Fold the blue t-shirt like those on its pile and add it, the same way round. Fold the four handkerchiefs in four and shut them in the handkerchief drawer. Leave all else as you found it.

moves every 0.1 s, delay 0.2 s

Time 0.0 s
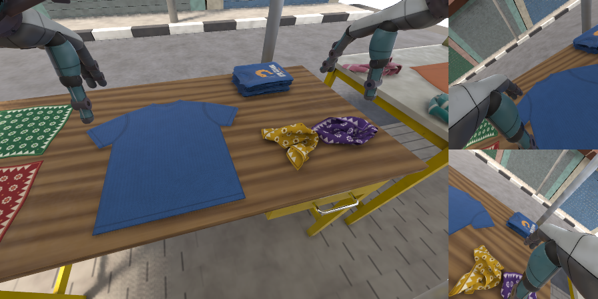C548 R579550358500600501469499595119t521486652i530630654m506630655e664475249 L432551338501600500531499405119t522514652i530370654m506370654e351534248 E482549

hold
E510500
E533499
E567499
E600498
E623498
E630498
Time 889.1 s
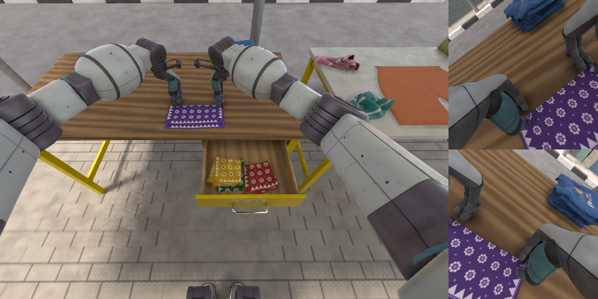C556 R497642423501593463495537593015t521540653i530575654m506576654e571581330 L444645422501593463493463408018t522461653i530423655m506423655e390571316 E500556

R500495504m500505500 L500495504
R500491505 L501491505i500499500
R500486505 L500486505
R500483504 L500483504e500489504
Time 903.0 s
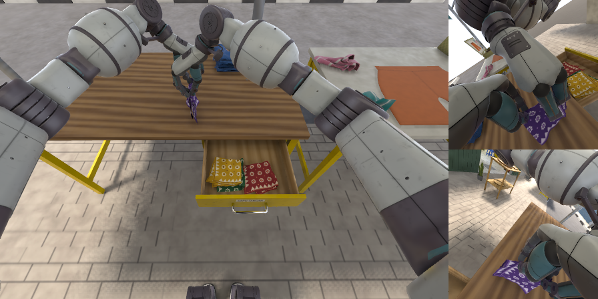C556 R471608396500600503400501496000t522551651i530570654m506570653e580578330 L469610416500600496400500496000t523449651i529430654m506434653e396567321 E500556

hold
hold
hold
hold
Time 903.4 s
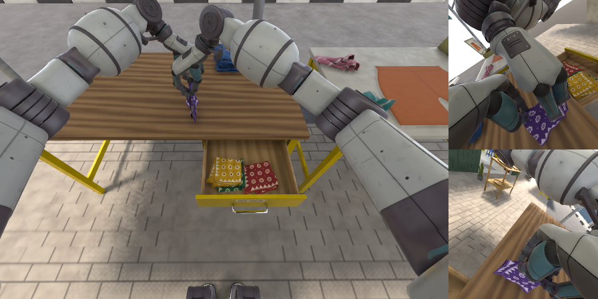C556 R471608396500600503400501496000t522551651i530570654m506570653e580577330 L469610416500600496400500496000t523449651i529430654m506434653e396567321 E500556

hold
R513500492 L514500491
R527499483 L527499483e497502498
R535498478500501500500 L535498478e498502498
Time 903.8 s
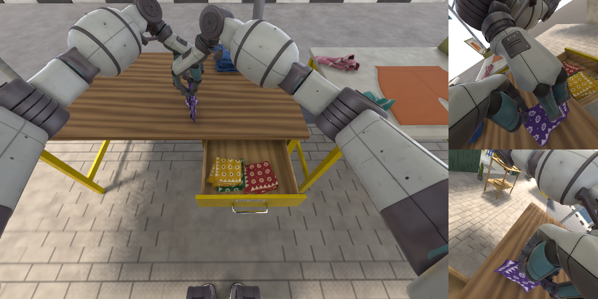C556 R471608396500600503400501496000t522551651i530570654m506570653e580578330 L470610416500600496400500496000t523449651i529430654m506434653e396567321 E500556

R534496478500501501500 L535495478501501500500
R532497479 L534497478
R531499480e535502485 L532500479
R531499480 L532499480
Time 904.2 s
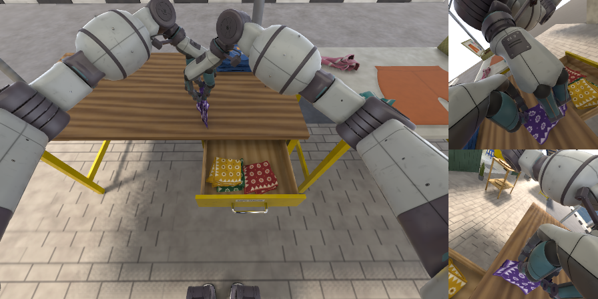C556 R485607387500600504400500497000t522551651i530570654m506569653e594580325 L484609407500600497400499497000t523449651i529430654m506434653e395568321 E500556

R533498479499501500500 L533498479
R533498479 L534498479e507502503
R534498479 L535498478500501500500e508501503
R537499477 L538499477e511502504
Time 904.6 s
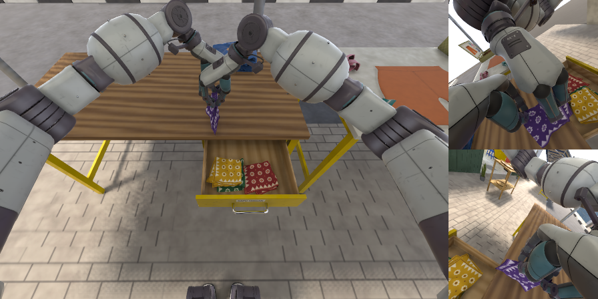C556 R498606378500600504400500498000t522551651i530570654m506569653e609581318 L498609398500600497400500497000t523449651i529430654m506434653e397570321 E500556

R541501476 L541501475e513505505
R543503475 L543502474e515506506
R544501475499501500500 L544501475500501499500e517505506
R544501474 L544500475
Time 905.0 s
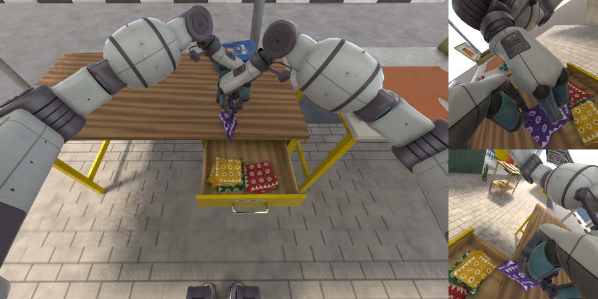C556 R514607369500600504400500498000t522551651i530570654m506569653e624582308 L514608388499600497400499498000t523449651i529430654m506434653e402571323 E500556

R544501474 L543501474
R544502474 L543502474
R544501475 L543501474
R544501475e535484461 L544501474e525501508
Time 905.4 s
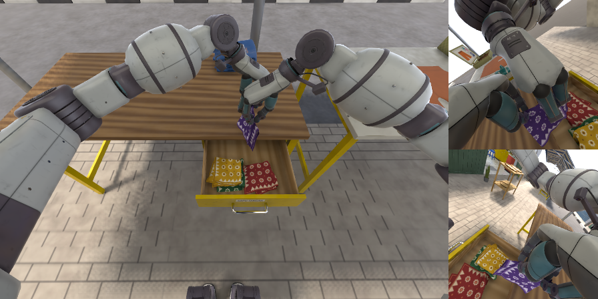C556 R532607358500600504400500499000t522551651i530570654m506569653e641580294 L532609378500600497400500498000t523449651i529430654m506434653e410573326 E500556

R544501475 L544501474500501500500
R544501475499501500500 L543501475
R543503475 L543502475
R541507480 L540507479
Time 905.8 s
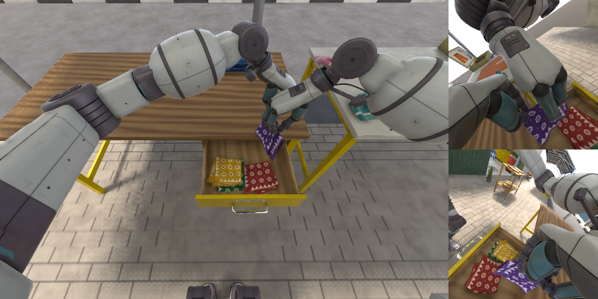C556 R551607347500600504400500499000t522551651i530570654m506569653e655574277 L551609367499600497400499499000t523449651i529430654m506434653e420574329 E500556

R538511485 L538511484e529505503
R536514488 L536514488e528505502
R536514488 L536514489e529505502
R537515487 L536515487e530507500
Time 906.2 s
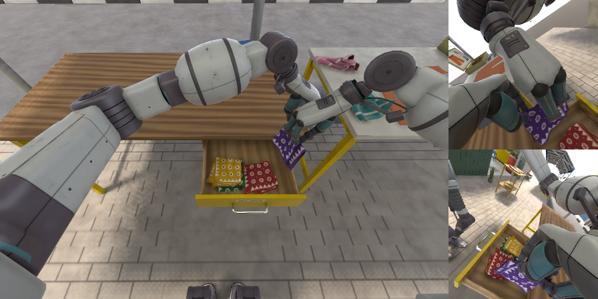C556 R567611340500600504400500499000t522551651i530570654m506569653e666566260 L567613359499600497400499499000t523449651i529430654m506434653e433576331 E500556

R537514487 L537514487e531507499
R537514487 L537513487e531506499
R534516488 L534516488e529508498
R523524493 L523524493e519512495
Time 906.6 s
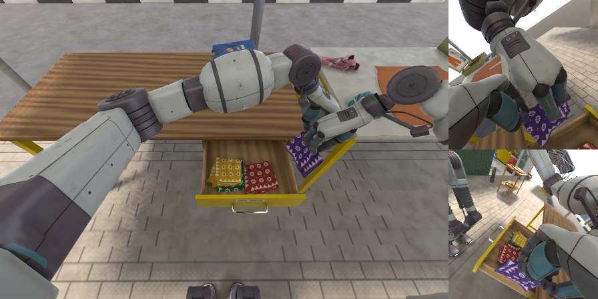C556 R583617334500600504400500499000t522551651i530570654m506569653e672558247 L583619354499600496400499499000t523449651i529430654m506434653e446578332 E500556

R510533497 L510533498e508516492
R502539500 L502539500500500499500e501519491
R499538500 L499538501e499519491
R493532500 L493533500e493517493
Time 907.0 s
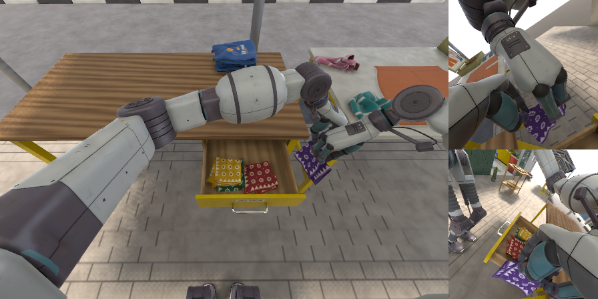C555 R591628332499600503400499499000t522551651i530570654m506569653e674553241 L591630351499600497400499499000t523449651i529430654m506434653e455583330 E500556

R485526499 L485526499e485514494
R481522499 L480522500e481511494
R479521499 L478521501
R478518500500500498500 L479519500500500499500
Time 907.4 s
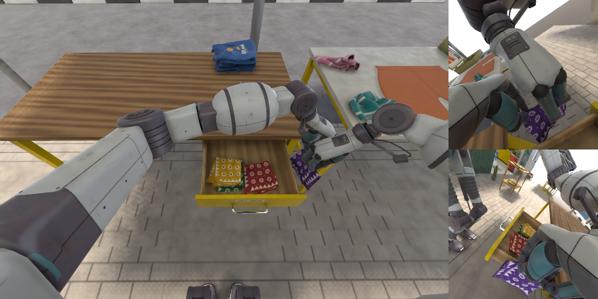C556 R587641332500600503400500499000t522551651i530570654m506569653e672560243 L587642351500600497400500499000t523449651i529430654m506434653e452590327 E500556

R478514500500500497500 L478515500500500497500
R478510500501500497500 L478512500500500497500
R477511499501500497500 L477511500500500497500
R477511499500500497500e492514513 L477511500500500497500
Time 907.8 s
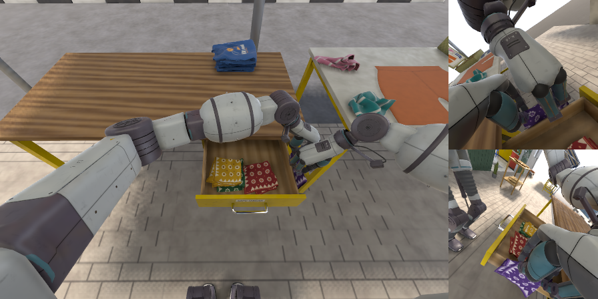C556 R578648332503600503400503499000t522551651i530570654m506569653e669568247 L578650351502600497400502499000t523448651i529430654m506434653e444594323 E500556

R478511500500500497500e492514514 L477512500500500497500
R478510501500500497500e491514514 L479510501500500497500
R478510500500500497500 L479510500499500498500
R478508499 L479509500500500498500
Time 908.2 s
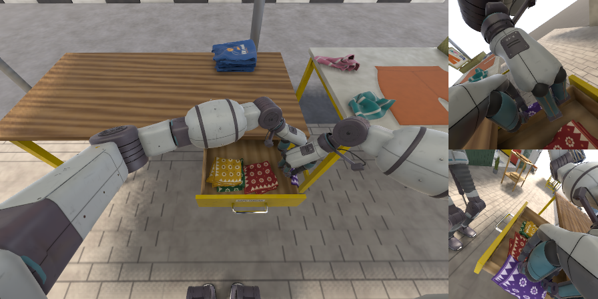C556 R569652331507600503400507499000t522551651i530570654m506569653e666574252 L569654351507600497400507499000t523448651i529429654m506434653e433598320 E500556

R478508499500500498500 L479510500500500497500
R479509499500500497500 L478510500
R480509500 L480509500499500498500e481502493
R488505500501500499500 L487505501
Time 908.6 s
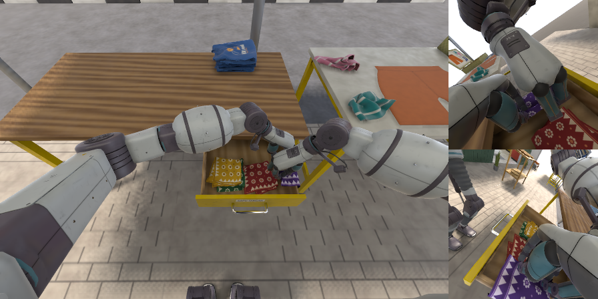C556 R560656331510599503401510499000t522551651i530570654m506569653e661581258 L560658351511599497401511499000t523448651i529429654m506434653e424601316 E500556

R496501500
R500500500
hold
hold
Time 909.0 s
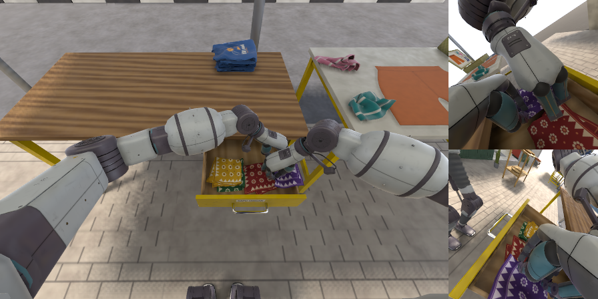C556 R556658331512599504401512500000t522551651i530570654m506569653e659584261 L556660351512599497401512499000t523448651i529429654m506434653e419602314 E500556

hold
hold
hold
hold
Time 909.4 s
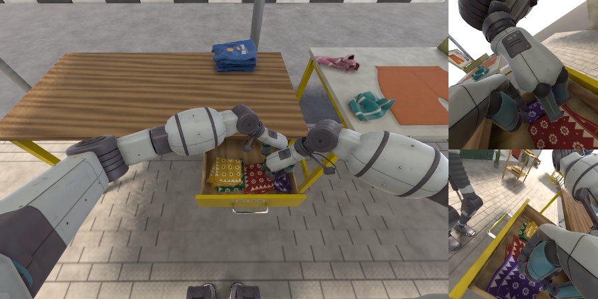C556 R556658331512599504401512500000t522551651i530570654m506569653e659585261 L556660351512599496401512499000t523448651i529429654m506434653e419602314 E500556

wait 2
R496503500500500499500 L496504500501500499500
R491506499500500498500 L491507499501500498500
R488508499 L488509499500500498500
R488507500500500498500 L489508500
R489507500 L489508500500500498500
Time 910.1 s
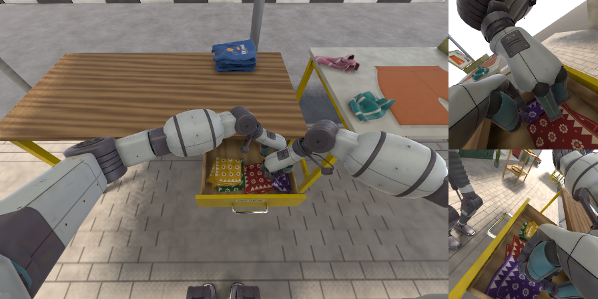C556 R554660331513599504401513500000t522551651i530570654m506569653e657586262 L554662351513599497401513499000t523448651i529429654m506434653e417603313 E500556

R490507500500500498500 L490508500500500498500
R491507499 L490507500
R492506500 L492506500500500499500
R492507500 L493506500
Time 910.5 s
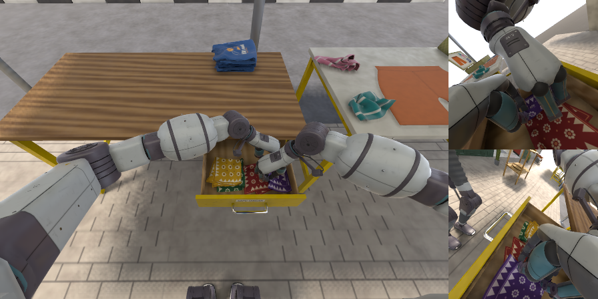C556 R550663331515599503401515500000t522551651i530570654m506569653e654590264 L550665351516599497401516499000t523448651i529429654m506434653e413605309 E500556

R493507500500500499500 L493507500500500499500
R493506499 L493507500
R492505499 L493507500
R493505500 L494505500
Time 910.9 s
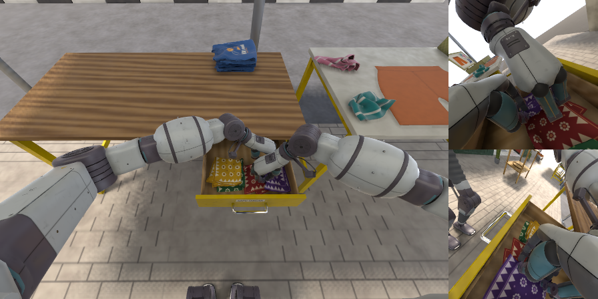C556 R547666331517599503401517500000t522551651i530570654m506569653e651593266 L547668351517599497401517499000t523448651i529429654m506434653e410606307 E500556

R495505500 L494504500500500501500
R496504500500500501500 L495504500
R496504500500500502500 L496504500500500502500
R496504500500500502500 L496504500
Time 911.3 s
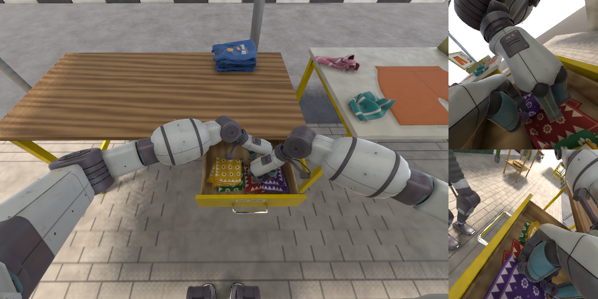C556 R544668331517598503401517500000t522551651i530570654m506569653e650595267 L544670351517599497401517499000t523448651i529429654m506434653e409606306 E500556

R496503500500500502500 L496503500500500502500
R497502500 L497503500
hold
hold
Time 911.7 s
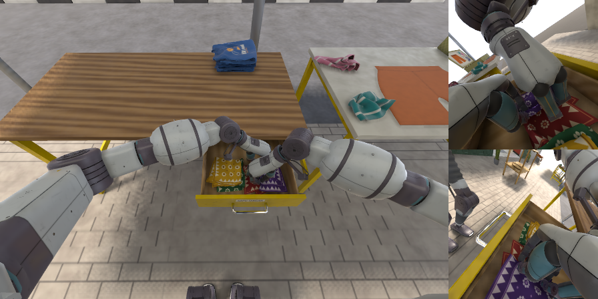C556 R542669331514599503401514500000t522551651i530570654m506569653e649596267 L542671351514599497401514499000t523448651i529429654m506434653e408606306 E500556

hold
R500499499t501514495i500487496m500497499 L500499500t501483494i500516495
Rt501511496i500488496 L500498501499500500500t500493498i500509498m500500499
R499498500501499500500t500506498i500492498m500499500 L499498501t499506501i501500499m500494501
Rt500499500i499499499m500502501 Lt498507502i501498500m500494502
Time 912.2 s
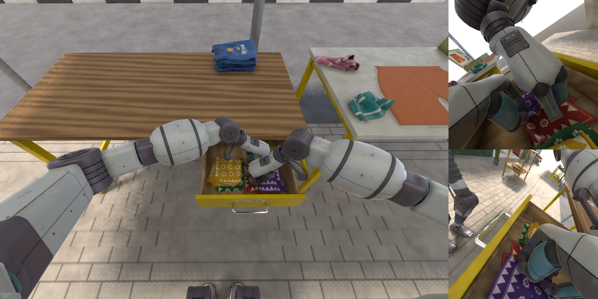C556 R542669331514599503401514500000t522551651i530570654m506569653e649597267 L542671351514599497401514499000t523449651i529430654m506434653e408606306 E500556

R499498500500500500500t499490502i499506500m500507501 L499499500t498511502i501494500m500491502
R500498500t499493502i500504500m500504501 L500498500t499507502i500496501m500496501
R500498500t499490502i500507501m500505501 L500497500t500506500i500495500m500495500
R500498500t500492500i500507500m500506500 Lt500506500i500494500m500494500
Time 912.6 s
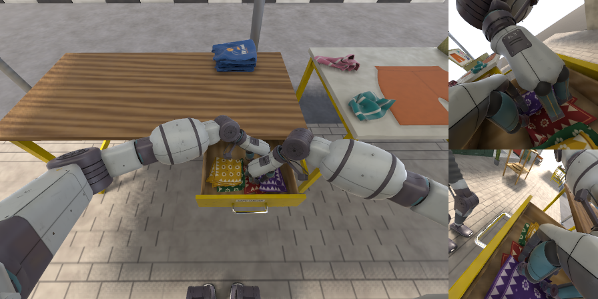C556 R542669331514599504401514499007t522545652i530572654m506573654e649596267 L542671351514599496401514499011t521457653i530427654m506426655e408606306 E500556

R499497500i500506500m500506500 L499497500
R499496500 L499496500
R499493500 L499492500m500499500
R500489500 L500489499e496493504
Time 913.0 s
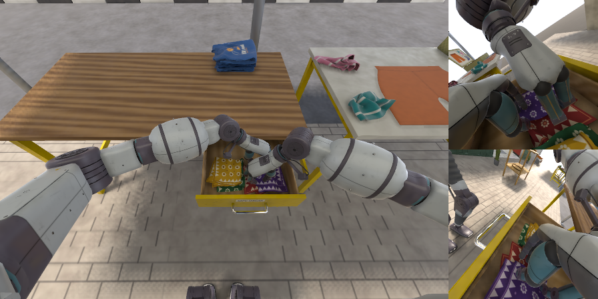C556 R542668331514599504401514499023t521536653i530580654m506580654e649596267 L541670351514599496401514499023t521464653i530420654m506420655e408606306 E500556

R500483500 L500482500
R499478500 L499478500
R499476500 L499476500
R500475500 L498476500
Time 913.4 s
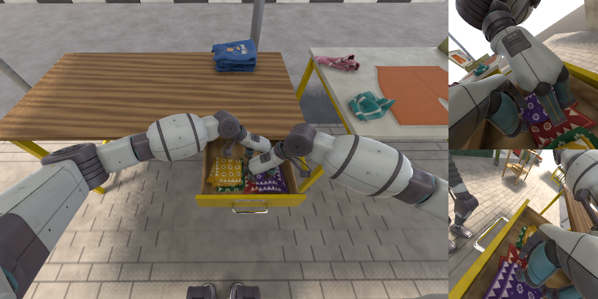C556 R541662331514599504401514499024t521536653i530580654m506581654e650595268 L541664351514599496401514499024t521464653i530420654m506420655e406603308 E500556

R505469500e508484503 L497469502
R509463500 L495462504
R511459500 L493457505
R511462499 L493460504e492480509
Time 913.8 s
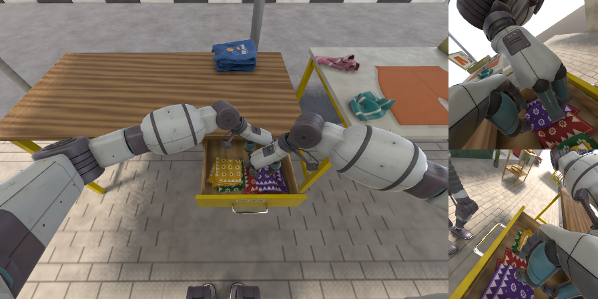C556 R542650331514599504401514499024t521536653i530580654m506581654e652590269 L540652351514599497401514499024t521464653i530420654m506420655e404599310 E500556

R506475500 L495475503
R502491500
L500501500
hold
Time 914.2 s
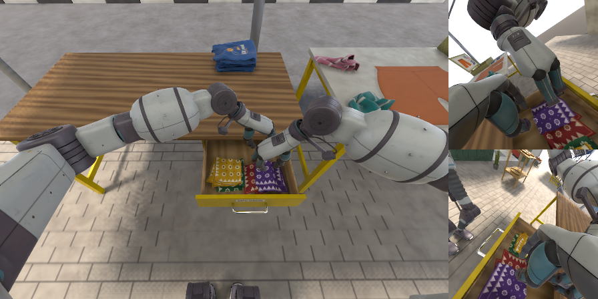C555 R546637331514599504401514499024t521536653i530580654m506581654e656583269 L538639353514599496401514499024t521464653i530420654m506420655e401591313 E500556

hold
hold
B498502500
B492506500
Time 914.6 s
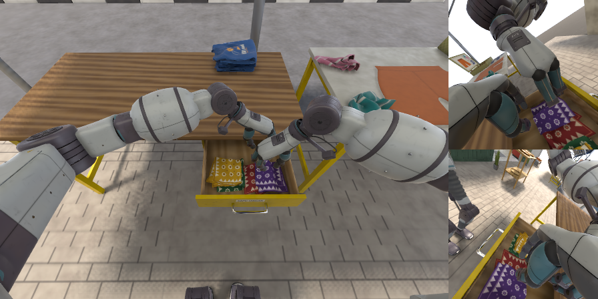C556 R546637331514599504401514499024t521536653i530580654m506581654e656583269 L538639353514599496401514499024t521464653i530420654m506420655e401591313 E500556

B484513500
L499498498 B476521500
B469527500
B463531500
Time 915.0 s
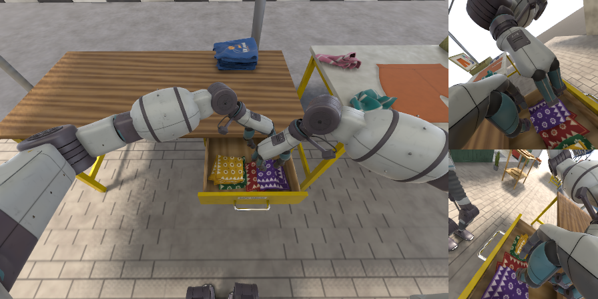C556 R545637330514599503401514499024t521536653i530580654m506581654e656583269 L538639352514599496401514499024t521464653i530420654m506420655e401591313 E500556

B460534500
B459535500
B460535499
B462532499
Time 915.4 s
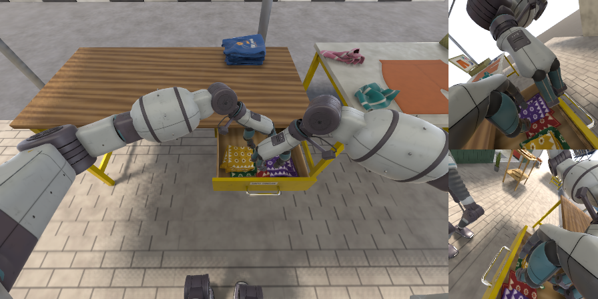C556 R546637331514599504401514499024t521536653i530580654m506581654e657583271 L538639353514599496401514499024t521464653i530420654m506420655e403591315 E500556

B467528500
B473523500
B481516500
B489509500
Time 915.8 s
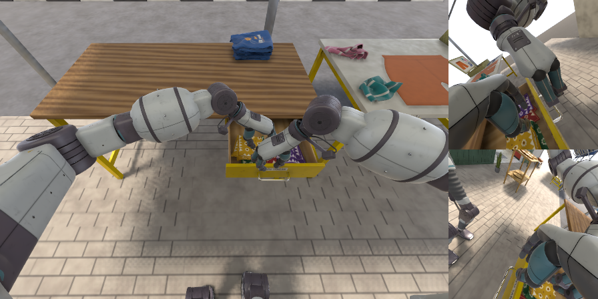C555 R546637331514599504401514499024t521536653i530580654m506581654e657583271 L538638353514599496401514499024t521464653i530420654m506420655e403592315 E500556

hold
hold
hold
hold
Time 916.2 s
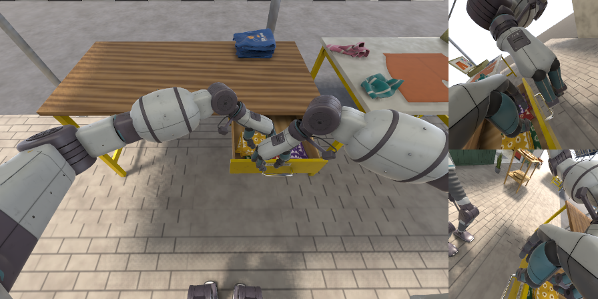C555 R546637331514599504401514499024t521536653i530580654m506581654e656583269 L538638353514599496401514499024t521464653i530420654m506420655e401592313 E500556

hold
R505499500501506503500t500497500i500502500m500502500 L489496501500497501500
R511499501501511506500t500494500i500506500m500506500 L479493503501494502500
R515499500501513508500t500492500i500507500m500507500 L474491504501492502500
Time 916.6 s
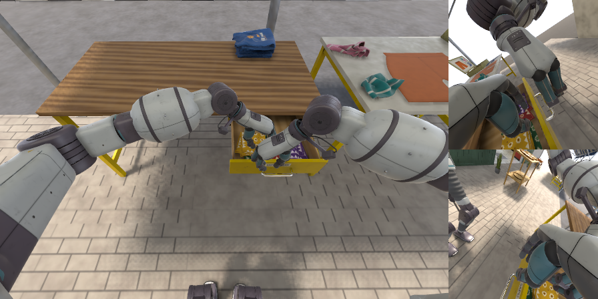C556 R546637331514599504401514500024t521536653i530580654m506581654e656583269 L538639353514599496401514499024t521464653i530420654m506420655e401591313 E500556

R514498500501514508500i500506500 L473492503501492502500
R514499500501514508500 L473492503501493502500
R514499500501514508500 L474492504501493502500
R515499500501513508500 L474492505500492502500
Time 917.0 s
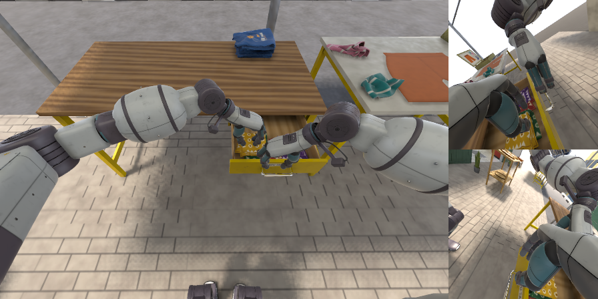C556 R551636331504600503402503519039t521528653i530588654m506588654e662578259 L527635355511599499401511488024t521464653i530420654m506420655e392589310 E500556

R515499501501513508500 L474491504500492502500e479488491
R514499501501514508500 L474491504501493502500
R513500499502514508500t500498500i500502500m500503500 L474492504501493502500t500502500i500499500m500499500
R510503498504514507500t500494500i500505500m500506500 L475494503500492502500t500505500i500495500m500495500
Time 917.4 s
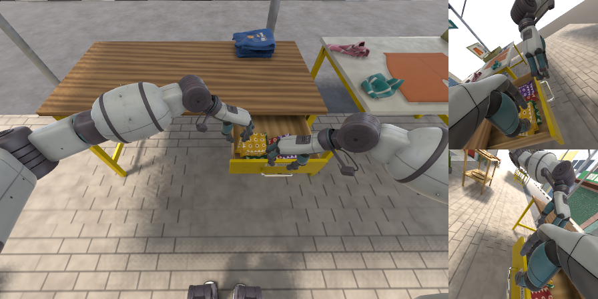C556 R556636331493600505408491538040t521528653i530588654m506588654e668571248 L516631356509600501403509478024t521464653i530420654m506420655e383585305 E500556

R507506496507514507500t500493500i500507500m500507500 L476494502499492502500t500508500i500492500m500492500
R505507495509513507500 L477495501499492502500t500510500i500489500m500490500
R504507495509513507500 L477495502500493502500t500509500i500491500m500491500
R503506495508512506500 L479496502500494501500m500495500
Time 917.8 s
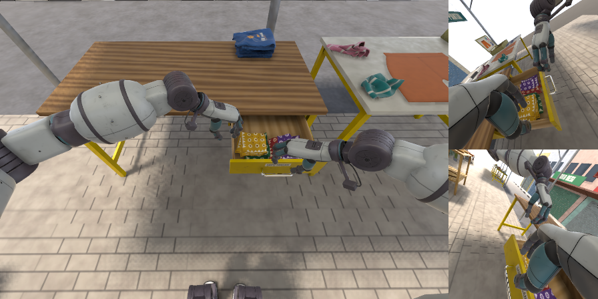C556 R560637331484598514419479555052t521522653i530594654m506594654e672563239 L505629358506600502406506467036t521470653i530414654m506414655e376582300 E500556

R503505496507510506500 L482496502499494501500
R503505496506509505500e501501485 L484497501499495501500
R503505497505508504500e500506485 L486497501500495501500
R502504498506508504500e498512483 L487497501500495501500e491493494
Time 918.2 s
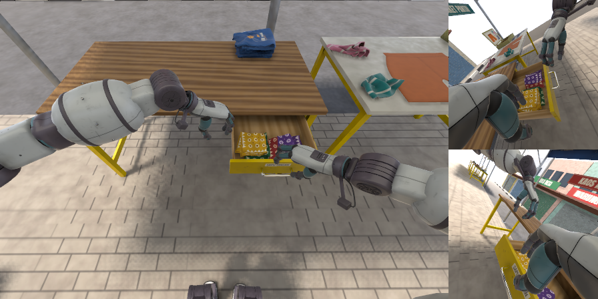C556 R561639330478594527431466564055t521521653i530596654m506595654e674560231 L497627358504600502409505458050t521477653i530407654m506407655e370579296 E500556

R502504497505508504500e497517479 L486497501499496501500
R502503497506508504500e495521475 L486496502499496501500
R502505496506509505500 L485498501499495501500
R503505497506510505500e488534463 L483497501500494501500
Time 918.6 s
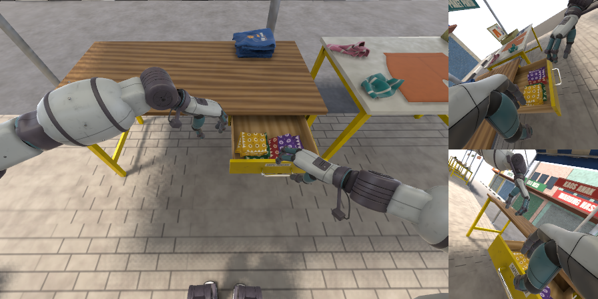C556 R562640329476590536441457568055t521521653i530596654m506595654e674563224 L491625359503600501412503452050t521477653i530407654m506407655e366577293 E500556

R503507496507511506500e481543455 L481496501500494501500
R503506496508512506500e471555443 L478495502500493501500
R504508494509514506500e460561436 L476495502499492502500
R504507494509514507500e453557437 L476494502499492502500
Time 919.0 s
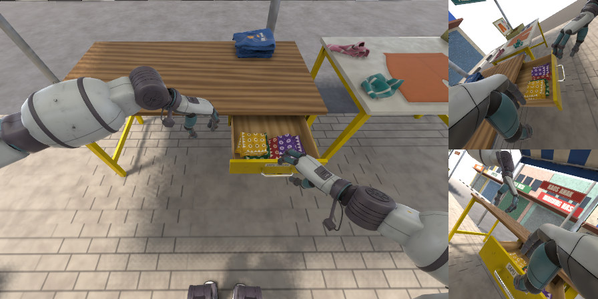C556 R562642328474584547455446571055t521521653i530596654m506595654e669577209 L483624359502600501417502445050t521477653i530407654m506407655e362575289 E500556

R502506496506510505500e457545451 L483495502500494501500
R500504499503505502500e468531470
R500501501e479519483
Re484514488
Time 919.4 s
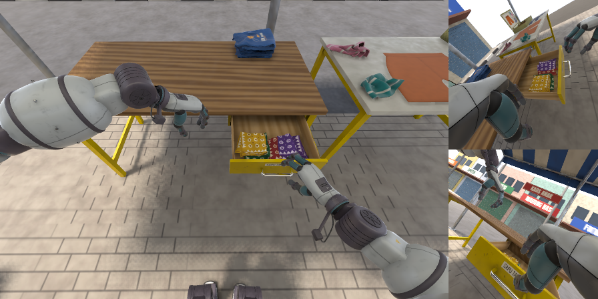C555 R564644327476577559471436571055t521521653i530596654m506595654e652599186 L475622360500600501422501437050t521477653i530407654m506407655e357572285 E500556

Re485513489
Re485513490
Re485512491
Re485511491
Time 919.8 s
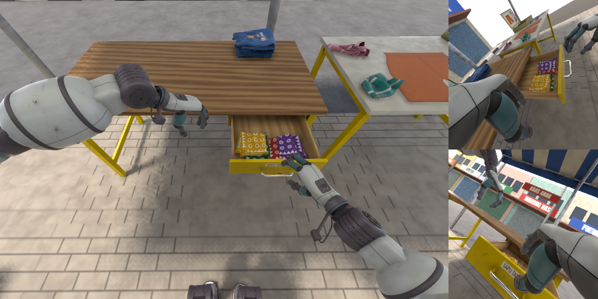C556 R564644327476577560471436571055t521521653i530596654m506595654e645606179 L475622360500600500422500437050t521477653i530407654m506407655e357572284 E500556

Re484511491
R500501500e484511492
Re484512492
Re483512492
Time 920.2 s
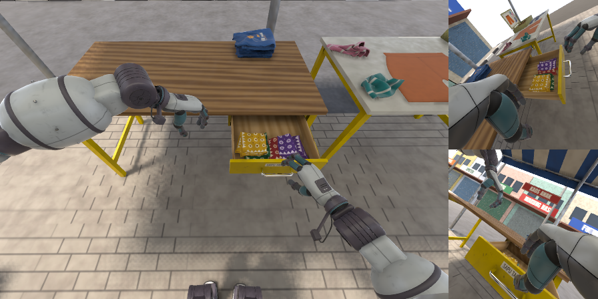C556 R564644327476576560472436571055t521521653i530596654m506595654e639610175 L475622360500600500422500437050t521477653i530407654m506407655e357572284 E500556

Re482512492
Re481512492
Re480513492
Re477514492
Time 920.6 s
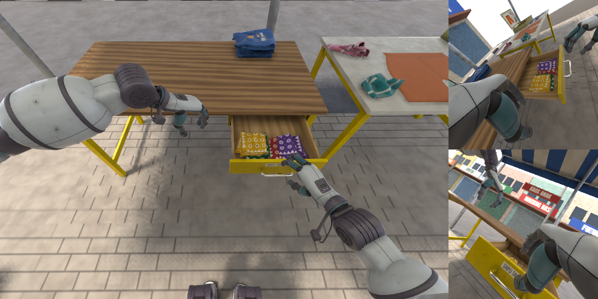C556 R564644327476576560471436571055t521521653i530596654m506595654e632615172 L475622360500600501422500437050t521477653i530407654m506407655e357572284 E500556

R499500500e475515492
Re472516492
Re468517492 L499500500
R498507499503503501500e463516488 L493499500500498500500t501503500i500497500m500496500
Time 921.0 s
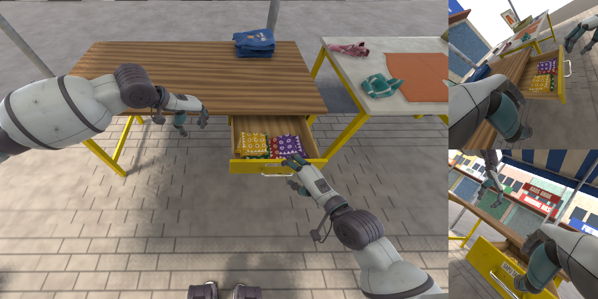C556 R564644327476576560472435571055t521521653i530596654m506595654e622621168 L475622360500600500422500437050t521477653i530407654m506407655e357572284 E500556

R497516498507507501500 L484498500500495500500t501507500i500493500m500493500
R495522497509510502500 L479498499500493500500t500510500i500491500m500490500
R495521497511511502500 L478497499500493500500
R494522497511510502500 L479498500500493500500t500504500
